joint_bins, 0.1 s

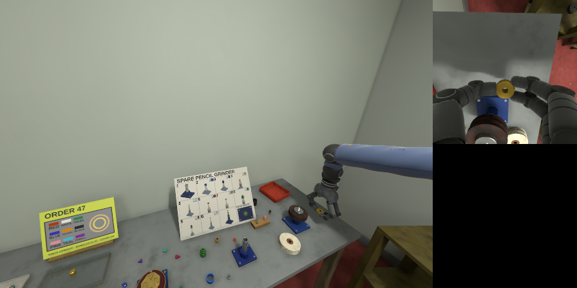R joints 105 35 -120 80 -71 15 -81, 898 -326 71, 0 0 -100, -81 -58 1, 22, tips 0 -25 158, 15 20 160, -15 20 160. Torso joints 644. Base. Camera 147 22 701, 89 28 -35, 30 -95 -1

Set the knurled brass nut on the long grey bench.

124 128 129 127 130 125 134 13 128 128 128 128 128 128 128 128 128 128 128 128 128
